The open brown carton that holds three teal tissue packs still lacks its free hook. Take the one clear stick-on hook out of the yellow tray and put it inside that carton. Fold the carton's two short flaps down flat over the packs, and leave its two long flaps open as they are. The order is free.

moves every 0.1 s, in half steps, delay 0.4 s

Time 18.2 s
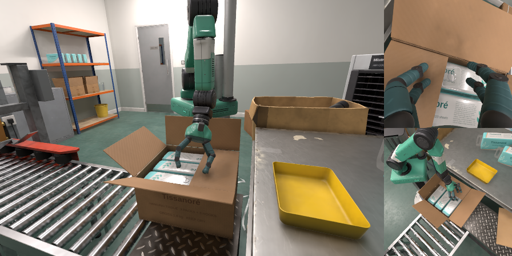C518 R495579389479581445403478504075t518454647i518546647m482546646r482454647e506452437

R387464524495520482500
R389464525495520482500
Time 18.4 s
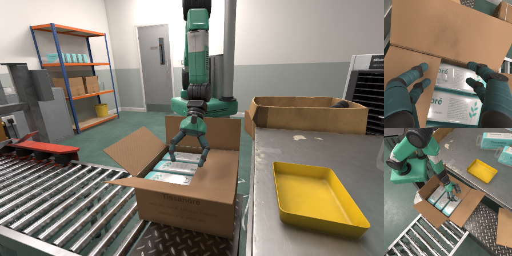C518 R488574391480581445402482509075t518454647i518546647m482546646r482454647e498448441

R387462524495520482500
R389460525494522481500
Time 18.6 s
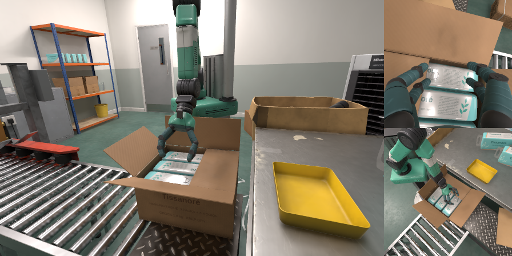C518 R481571393481582446402486513075t518454647i518546647m482546646r482454647e494446443

R389458523494522481500
R391458523494522481500
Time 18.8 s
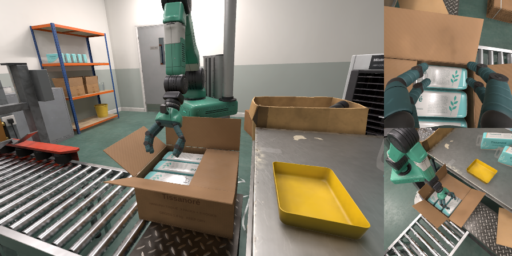C518 R470568395483582445402493520075t518454647i518546647m482546646r482454647e485443448

R394458522494522481500
R400464522494522481500
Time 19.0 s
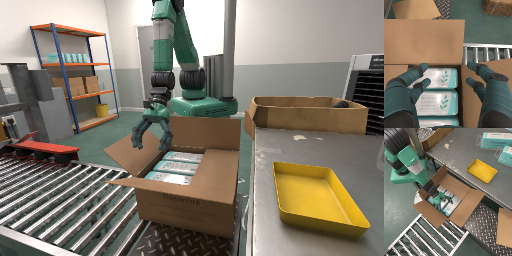C518 R456563399484582445404501529075t518454647i518546647m482546646r482454647e474439457

R418484519495518484500
R439514514496514488500
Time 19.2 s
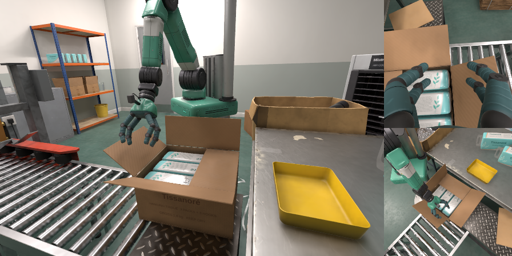C518 R445559401486582444407509536075t518454647i518546647m482546646r482454647e468438463

R466552508498508493500
R482576503
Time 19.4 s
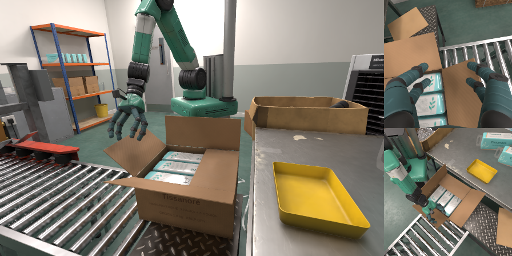C518 R434555404487581443411515543075t518454647i518546647m482546646r482454647e464437468

R500574500503500499500
R514556496
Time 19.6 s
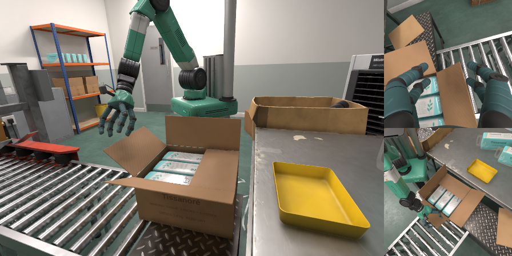C518 R426554406488581442415521548075t518454647i518546647m482546646r482454647e460438469

R537520489
R560492484
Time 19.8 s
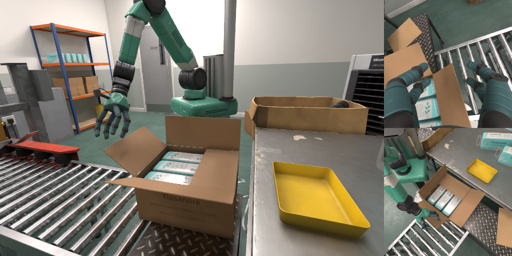C518 R423560406488581442416523550075t518454647i518546647m482546646r482454647e454443466

R571466481
R576456481
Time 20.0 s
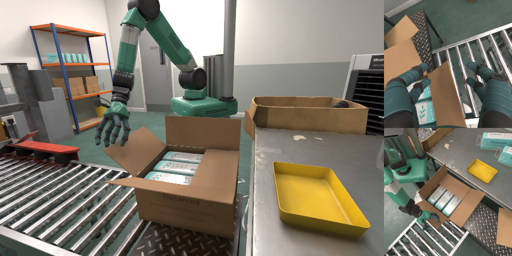C518 R423566406488581442416523550075t518454647i518546647m482546646r482454647e452446464

R576458479
R581466476
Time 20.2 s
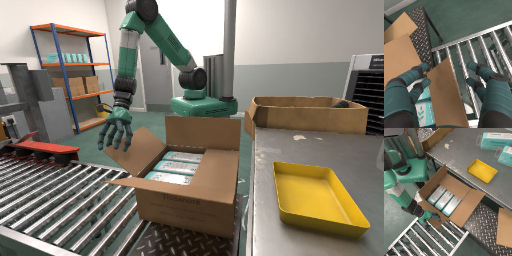C518 R426569405489581443416523550075t518454647i518546647m482546646r482454647e452447461

R585476477
R588486476
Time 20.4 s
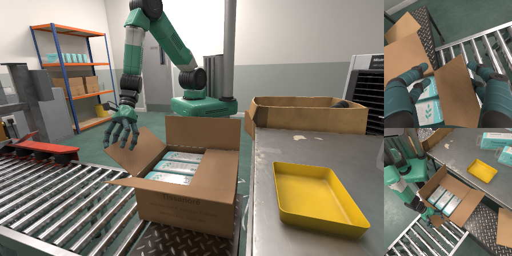C518 R433566403488581443416523550075t518454647i518546647m482546646r482454647e458444460

R588496476
R588508476
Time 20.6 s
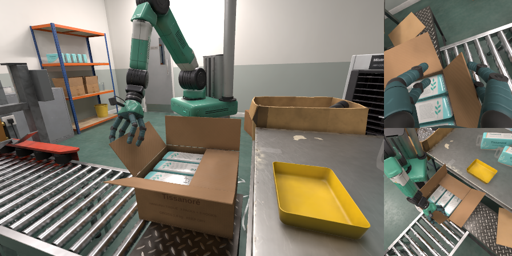C518 R441561401488581443416523550075t518454647i518546647m482546646r482454647e465441461

R583522477
R581536478
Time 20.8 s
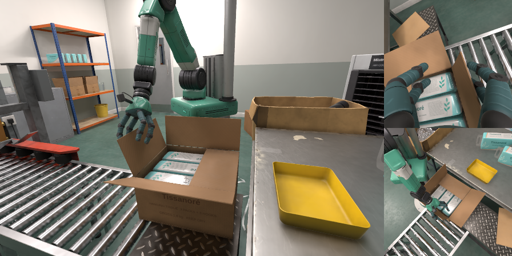C518 R451558398488581443416523550075t518454647i518546647m482546646r482454647e474438460

R572550479
R564558483
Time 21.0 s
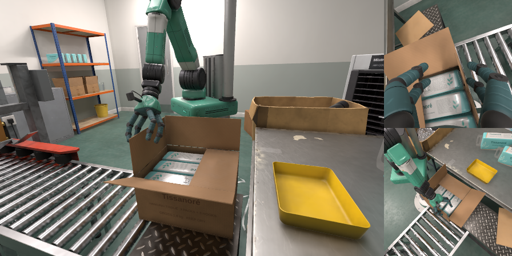C518 R458558396488581443416523550075t518454647i518546647m482546646r482454647e477437459

R549562486
R537562489
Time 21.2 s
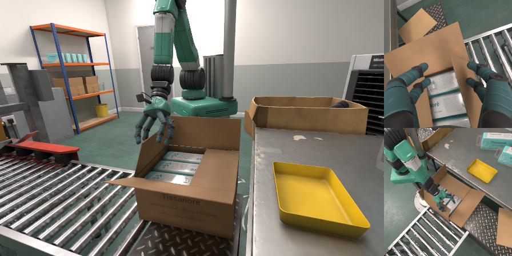C518 R468561393488581443416523550075t518454647i518546647m482546646r482454647e484440453

R526558492
R520550496
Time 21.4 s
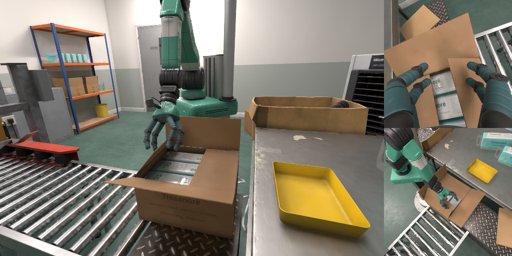C518 R474564392488581443416523550075t518454647i518546647m482546646r482454647e486441450

R511534499
R504522499
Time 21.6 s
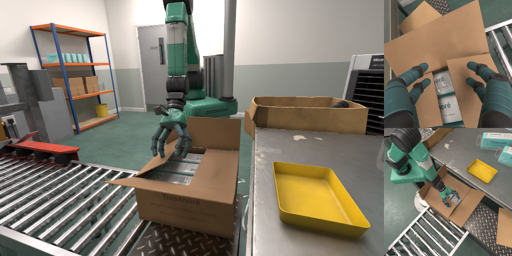C518 R480572390488581443416523550075t518454647i518546647m482546646r482454647e490449441

hold
hold
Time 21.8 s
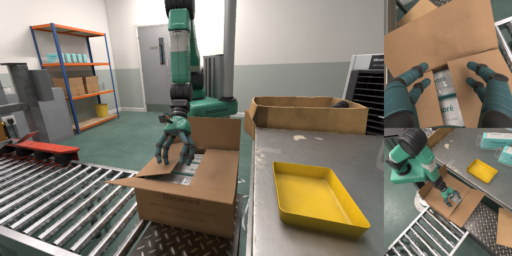C518 R482577389488581443416523550075t518454647i518546647m482546646r482454647e491451438

hold
R499468502501492504500t500494500i500507500m500506500r500494500
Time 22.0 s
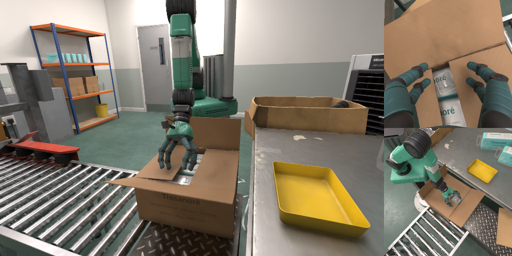C518 R483581389488581443416523550075t518454647i518546647m482546646r482454647e492455435

R499436504499486508500t500488500i500512500m500512500r500488500
R499404510500478513500
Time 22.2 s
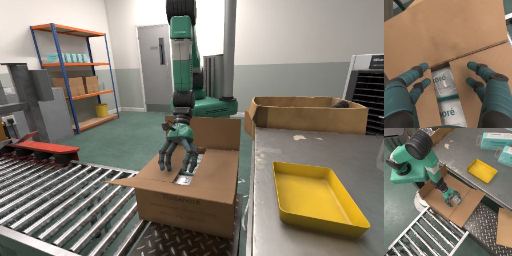C518 R484582389488581443416523550075t518454647i518546647m482546646r482454647e492456434

R502396520501476515500
R503392530501472517500
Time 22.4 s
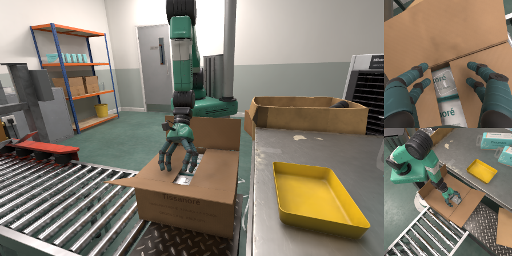C518 R484582389488581443416523550075t518454647i518546647m482546646r482454647e492456434

R505396542499472516500
R503400547499472516500
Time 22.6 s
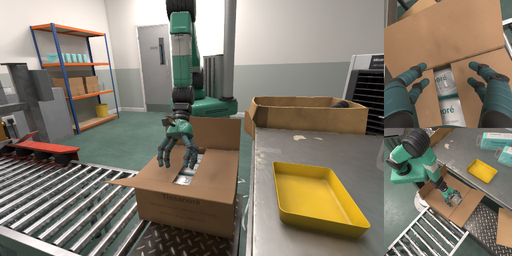C518 R483576389489581442413521546087t518448647i518551647m482551647r482449647e492451439

R505406548501474517500
R505422544499480515500
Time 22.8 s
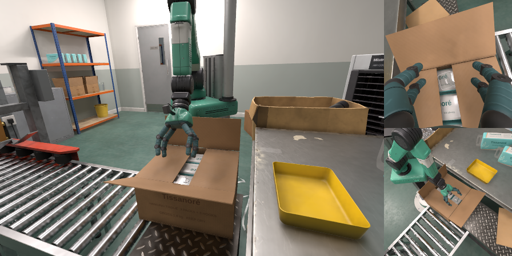C518 R484563391490580441408515536098t518442647i518557647m482558647r482443647e493438453

R504446533501486511500
R501474515501492504500
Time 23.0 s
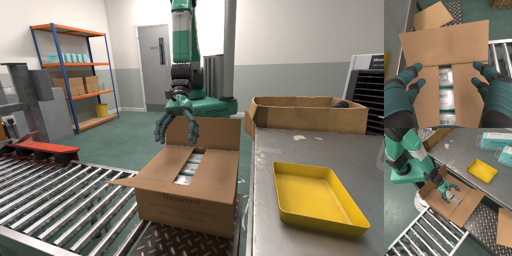C518 R484552396491579440404509527099t518442647i518557647m482558646r482443647e494431465

hold
R500500500
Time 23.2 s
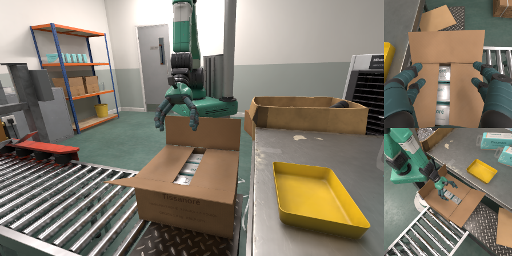C518 R485543401492579439402503518099t518442647i518557647m482558646r482443647e495426477

hold
hold
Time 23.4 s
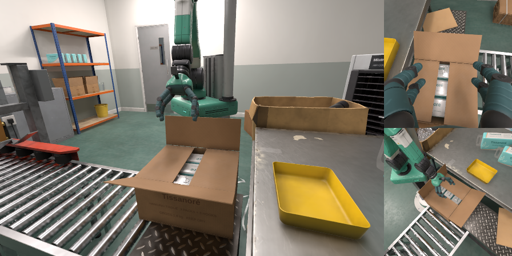C518 R485538404492579439401500514099t518442647i518557647m482558646r482443647e496424481

hold
hold
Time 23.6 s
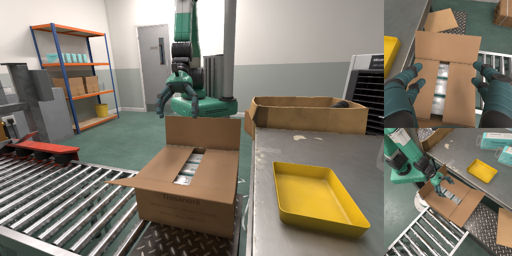C518 R485538404492579439401500513099t518442647i518557647m482558646r482443647e496424482

hold
hold
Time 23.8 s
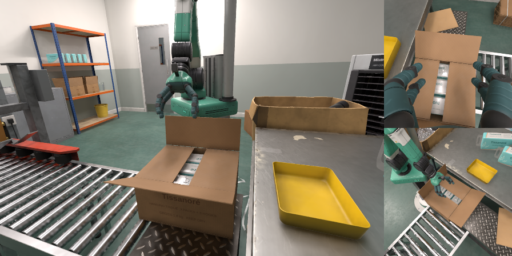C518 R485538404492579439401500513099t518442647i518557647m482558646r482443647e496424482

hold
hold
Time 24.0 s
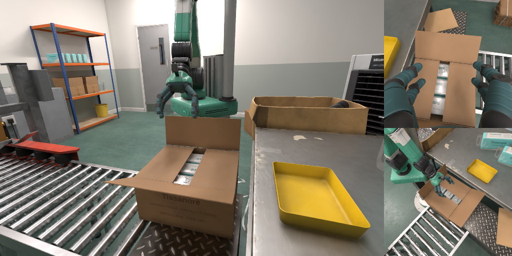C518 R485538404492579439401501513099t518442647i518557647m482558646r482443647e496424482

hold
hold
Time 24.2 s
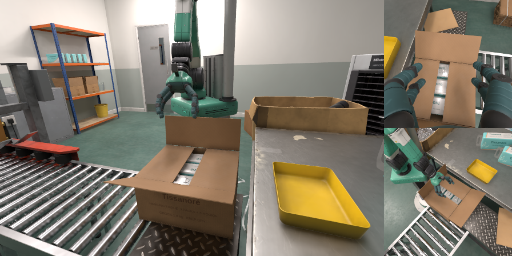C518 R485538404492579439401501513099t518442647i518557647m482558646r482443647e496424482

hold
hold
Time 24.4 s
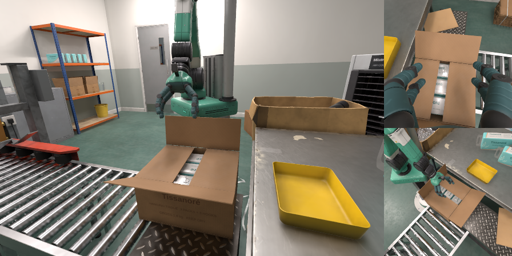C518 R485538404492579439401501513099t518442647i518557647m482558646r482443647e496424482

done
